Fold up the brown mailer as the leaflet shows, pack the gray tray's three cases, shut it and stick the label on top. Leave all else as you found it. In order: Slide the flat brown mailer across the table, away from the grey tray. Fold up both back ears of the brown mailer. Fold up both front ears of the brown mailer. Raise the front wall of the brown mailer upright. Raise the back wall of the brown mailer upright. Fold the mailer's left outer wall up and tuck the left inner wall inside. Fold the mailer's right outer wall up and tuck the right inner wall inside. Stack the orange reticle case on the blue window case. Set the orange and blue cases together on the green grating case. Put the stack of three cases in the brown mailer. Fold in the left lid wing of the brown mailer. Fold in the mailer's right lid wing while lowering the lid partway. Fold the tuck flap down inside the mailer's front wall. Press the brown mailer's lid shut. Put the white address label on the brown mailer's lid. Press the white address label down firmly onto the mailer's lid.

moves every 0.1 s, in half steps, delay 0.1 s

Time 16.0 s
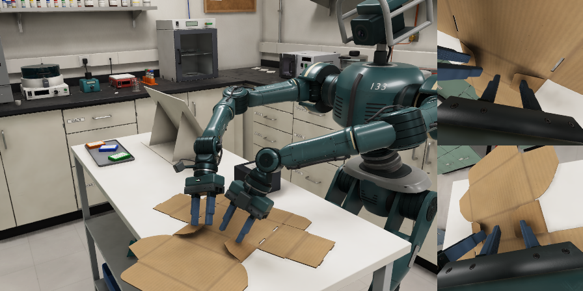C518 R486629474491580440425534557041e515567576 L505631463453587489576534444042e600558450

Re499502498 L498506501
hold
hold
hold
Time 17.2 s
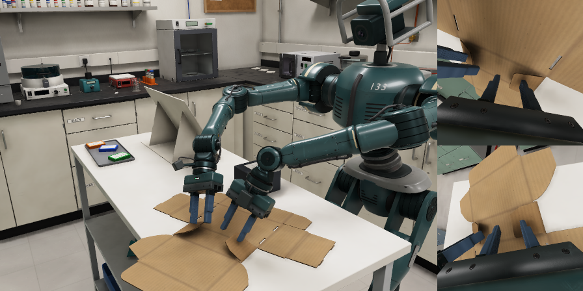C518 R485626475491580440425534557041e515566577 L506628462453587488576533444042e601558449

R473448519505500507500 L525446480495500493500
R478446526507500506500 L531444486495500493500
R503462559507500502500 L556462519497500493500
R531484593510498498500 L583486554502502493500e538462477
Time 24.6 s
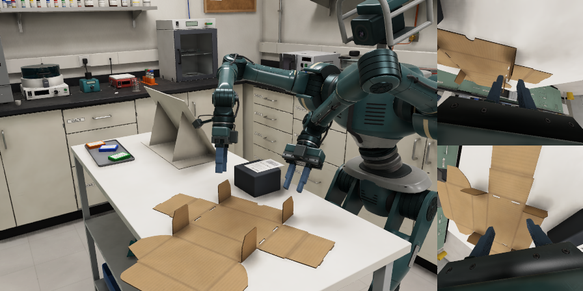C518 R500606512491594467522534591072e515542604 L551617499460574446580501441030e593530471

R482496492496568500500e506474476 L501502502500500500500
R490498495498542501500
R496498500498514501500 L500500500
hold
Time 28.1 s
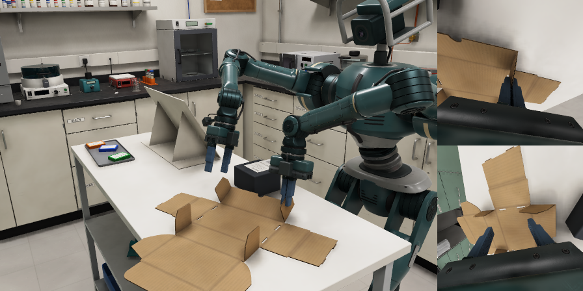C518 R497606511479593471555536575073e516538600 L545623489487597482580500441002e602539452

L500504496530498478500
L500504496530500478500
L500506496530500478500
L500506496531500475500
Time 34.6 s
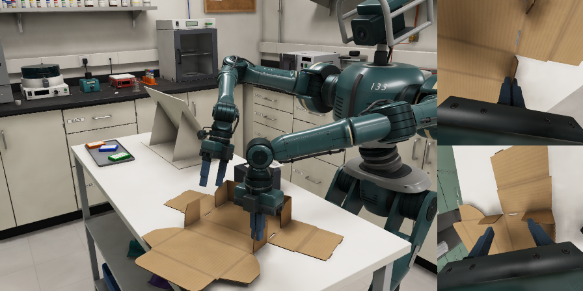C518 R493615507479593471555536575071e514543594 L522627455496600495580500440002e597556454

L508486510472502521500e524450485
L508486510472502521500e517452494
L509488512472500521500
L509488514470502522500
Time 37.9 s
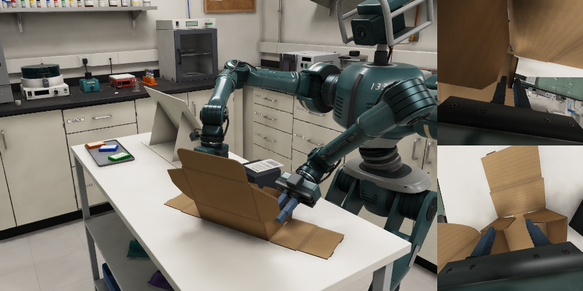C518 R492617506493599490560512579060e515546582 L534621467436552444568506427016e602543451

R509522514512500491500 L503516525528474466500e486496518
R509522512514500491492 L502514523528470472500e484508515
R509524514517500487500 L502516523526472479500
R506522511515500488494 L503516520524478485500
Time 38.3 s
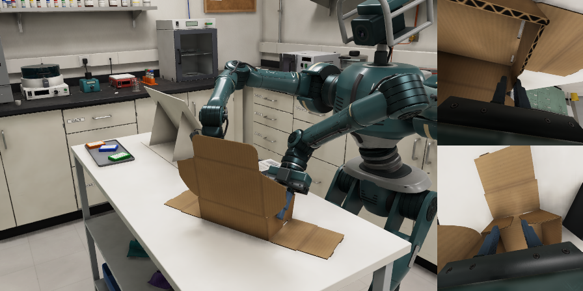C518 R494618508497600496560505580043e515546581 L535623473463577448582500442016e600542454

R505522509510500492500 L502510510514488492500
R502520506 L502498506505496496507
L517460517500512494500
L535424530499530485500
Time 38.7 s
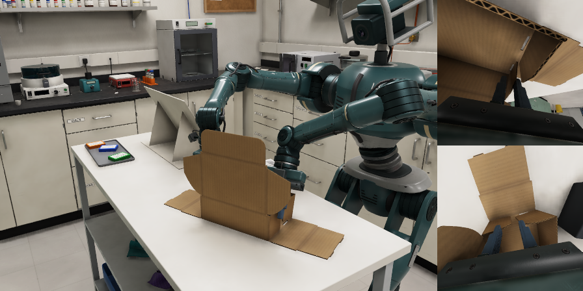C518 R494618509502600502560498580036e516547578 L536625476474585454587500451021e599544454

L545428517498556471500
L549450494496580461496
L551464483496592456500e567468457
L550474479496596456497e568478459
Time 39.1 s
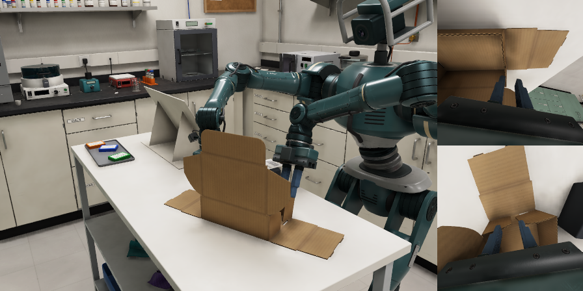C518 R494618509502600502560498580036e516547578 L545610479474589463559484421019e608534449

L543492477497598463500e563500457
L539510473500600466500e561516453
L538518471501602468500e555522460
L539518468499602468495e547524467
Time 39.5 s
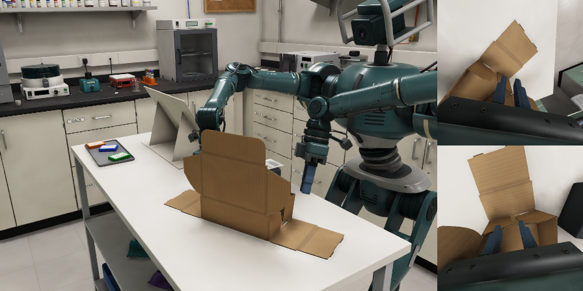C518 R494618509502600502560498580036e516547578 L555608474478595479485475404016e623533439

L539518468499600470500e540522474
L537518469499598470500
L533526464500602477500
L526534460502604482495
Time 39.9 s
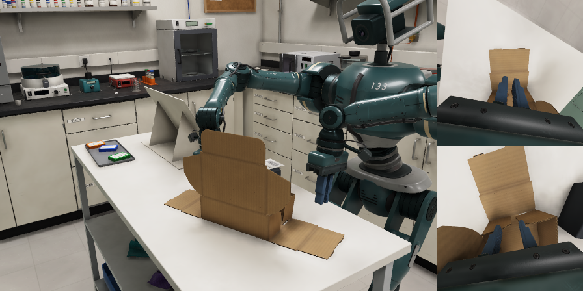C518 R494618509502600502560498580036e516547578 L564611467490599491419486443011e632538433

L520544456502604489500e532534482
L517548455502606495495e530534484
L515548454503604497500e529530487
L516546458503598497500
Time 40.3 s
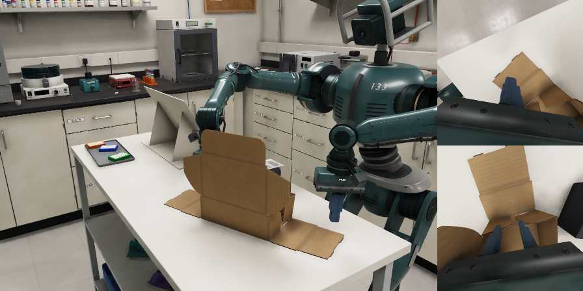C518 R494618509502600502560498580036e516547578 L570620458494600499402495517000e639546429

L507530474503560497500
L501510491501522497500
hold
hold
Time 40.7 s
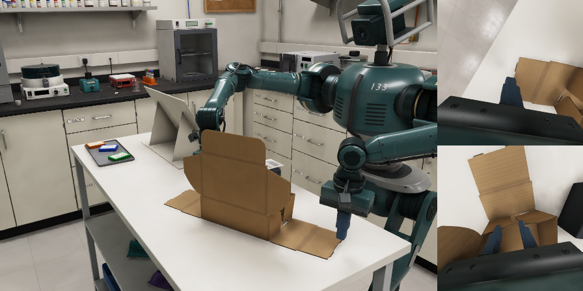C518 R494618509502600502560498580036e516547578 L572626452497600503420496560000e642550428

hold
hold
L497500499
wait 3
R501520504497500503497
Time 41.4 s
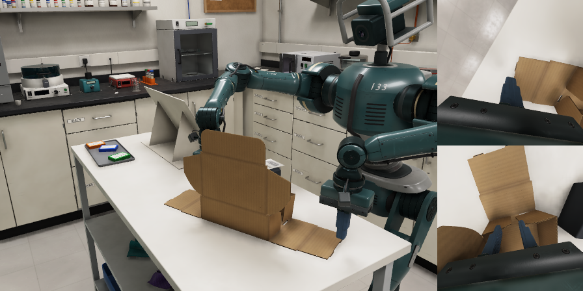C518 R494618509502600502560498580036e516547578 L572626452497600503420496560000e642550428

R501520502490500508494e497494525 L497502499
R500518500485500512500e496490529
R500518500483500513500
R500520500480500514500
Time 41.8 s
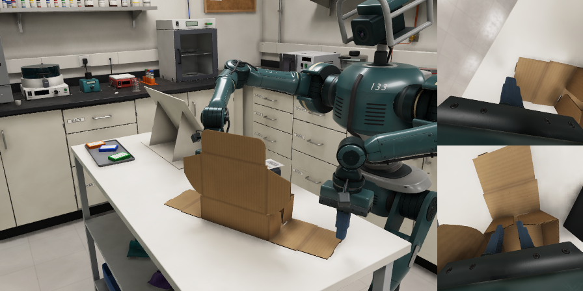C518 R494619508493599492560510579029e515545582 L572626452497600503420496560000e642550428

R501520502478498517496
R501522502475498518500
R501520502475500518500
R501518504486500509500
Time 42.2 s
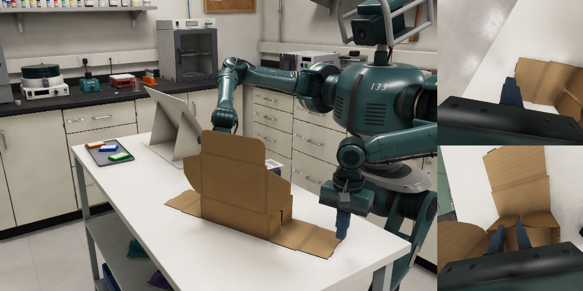C518 R493620507479594473557534575023e514544592 L572626452497600503420496560000e642550428

R504518505
hold
R502518506503500497500
hold
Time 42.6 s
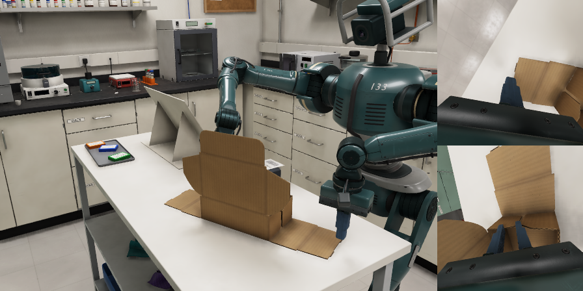C518 R493620507476592468555540573024e514544595 L572626452497600503420496560000e642550428

L500504500
L504526505500498500500
L508548510
L505548509500498500500
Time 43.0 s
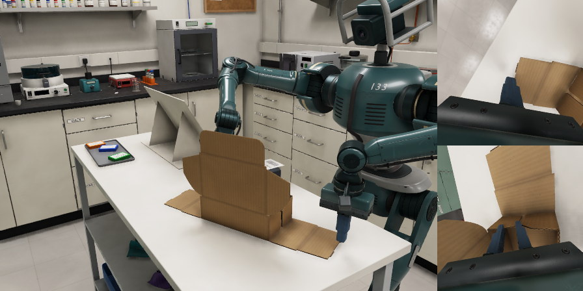C518 R493620507476592468555540573024e514544595 L573630452497600503419496559000e642551428

L501536502
L499526498
L499518498
L500512500
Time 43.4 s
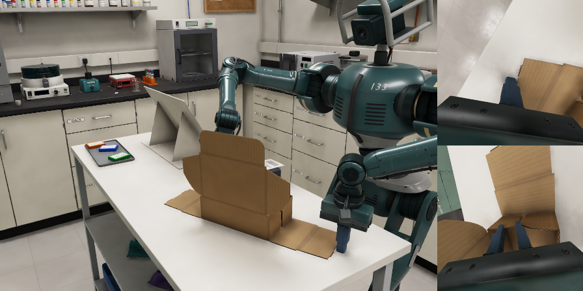C518 R493620507476592468555540573024e514544595 L573637453497600502419496559000e641554427

hold
hold
L495508504
L489504511
L485502512
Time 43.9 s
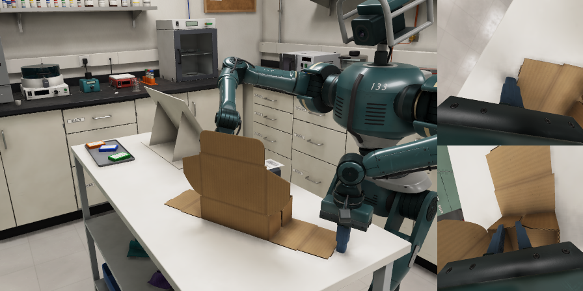C518 R493620507476592468555540573024e514544595 L573637453497600502419496558000e641554427

L487500511
L489498506
L491492505503500503500
L493486503505500509500
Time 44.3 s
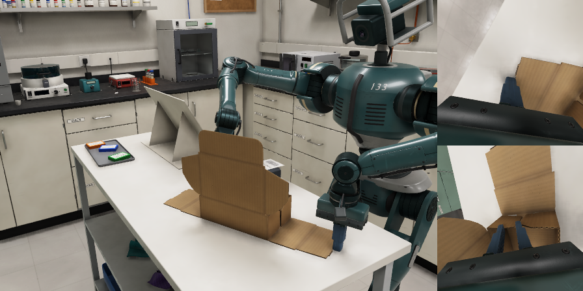C518 R493620507476592468555540573024e514544595 L571637455497600502419496559000e638554428

L493480505509500512500
L491476505512500515500
L489472506513500518500
L488468507514500520500
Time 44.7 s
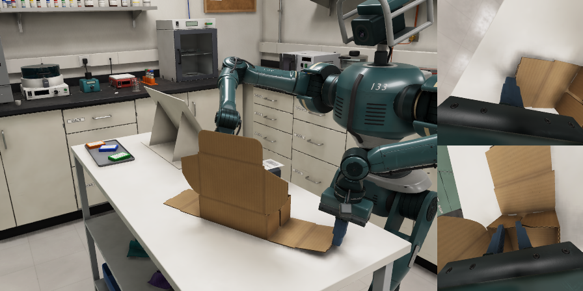C518 R493620507476592468555540573024e514544595 L571632455488599509420485558000e644554427

L485462510514502520500e537494497
L480458514513502517500
L474458516509500514500
L471466519507500508500
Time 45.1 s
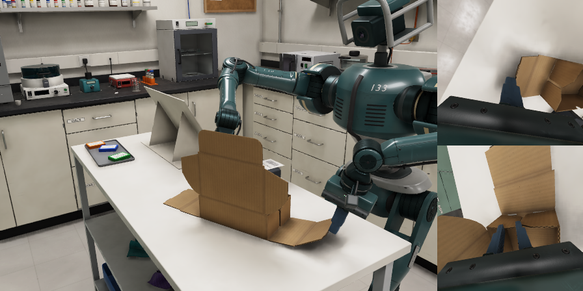C518 R493620507476592468555540573024e514545595 L568624457476595518423470556000e651554426

L467476521504500505500
L469496520
L473512519501500504500
L478526515505500509500
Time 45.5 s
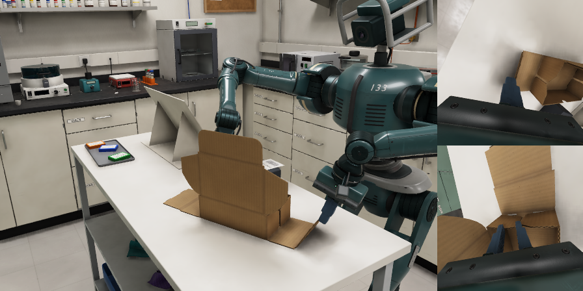C518 R493620507476592468555540573024e514545595 L562620461473594520424466555000e648552427

R501518504 L482536513511500511500
L482508509511500513500
L484476508509500514500
L480458514506500511500
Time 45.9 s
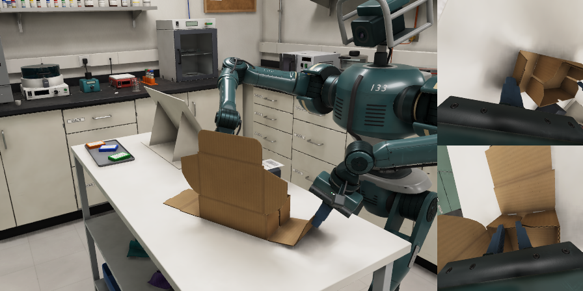C518 R493620507476592468555540573024e514545595 L559623464465590526427456553000e647556426

L475452518501500504512e484476504
L471454519499500496500
L471462519495500493526
L471470519495500493500
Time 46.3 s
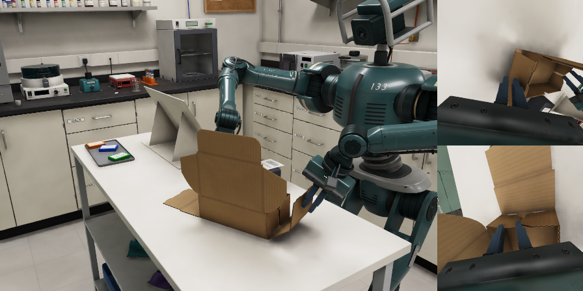C518 R493620508476592468555540573024e514544595 L554613468464589526428455552014e645552427

L467476521495500493521
L462484525495500493500
L459492528495500493518
L457504529496500495500
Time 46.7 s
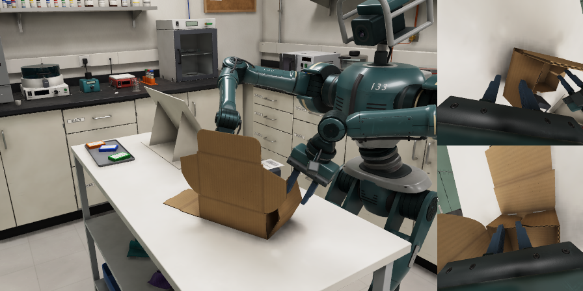C518 R493620507476592468555540573024e514544595 L547608473469592523425461554043e634548430

L457514527497500497515
L465528522504500505500
L476536515509500514500e497524497
L491526505506500511500e507512495
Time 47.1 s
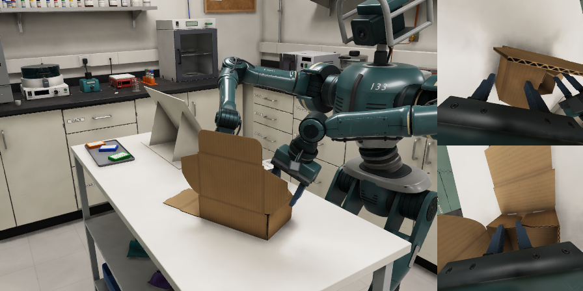C518 R493620507476592468555540573024e514544595 L538612479468592524426460554063e624549434

L498512501503500503500
hold
hold
R501516504504500499504 L482522513502502510510
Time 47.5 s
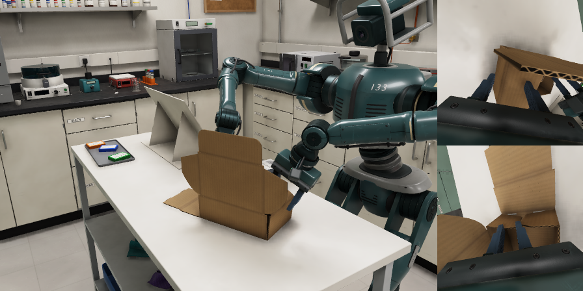C518 R493620507476592468555540573024e514545595 L538614479464590526427456553063e625551433

L466540523503502518500
R502518506 L473544519491500510500
L486536509478498498482
L495532504468498489500
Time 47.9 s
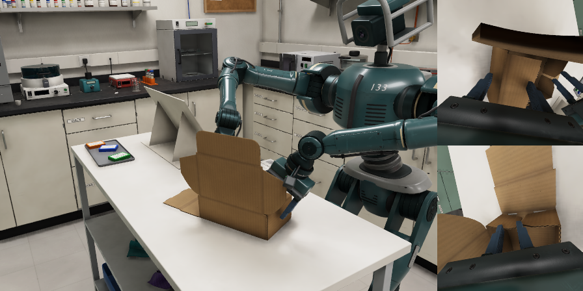C518 R493620507476591468555540573027e514544595 L533621482458588522431453555072e621554434

L501532497462496484476
L504530494463494488500
L504528494472496494490
L504526494479498501490
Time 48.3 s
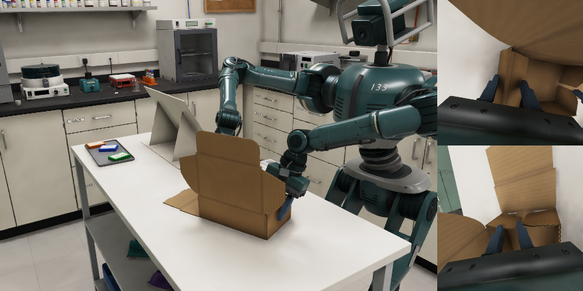C518 R494620507476592468555540573027e514544595 L534626482465594497426475562042e611548442

L504524494482498504492
L501522497480490497500
L499520498474484486490
L502512495475488484500
